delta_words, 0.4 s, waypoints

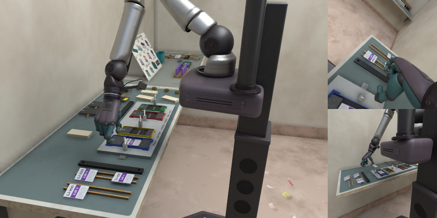R -165 477 865, 3 100 9, -20 9 -98, 30, tips 16 15 107, 16 78 108, 6 44 74, -10 41 66, -22 39 60. Base. Camera 573, 0 39 92, 100 -1 0

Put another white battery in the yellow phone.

R left 72 down 23 near 153 tipaway 8 ccw 2 tipright 2 open 1t500500500i500500500m500500499r500500500l500500500 B500500500
